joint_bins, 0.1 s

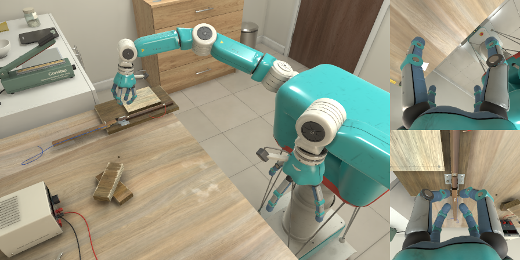R joints 111 78 -118 50 -54 71 121, 589 -594 120, 25 0 -97, 68 71 18, 28, tips 0 -21 122, 21 0 122, 0 21 122, -21 0 122. L joints 125 58 -76 99 -57 100 -19, 419 149 255, 0 1 -100, 0 -100 -1, 126, tips 0 73 123, 73 0 123, 0 -73 123, -73 0 123. Torso joints 246. Camera 805 364 797, -37 -64 -67, -86 51 -1

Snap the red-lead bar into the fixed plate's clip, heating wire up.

135 135 129 136 122 132 132 81 128 127 128 128 128 128 128 128 128 128 128 128 128 128 128 128 128 128 128 255 128 128 128 128 128 128 128 128 128 128 128 128 128
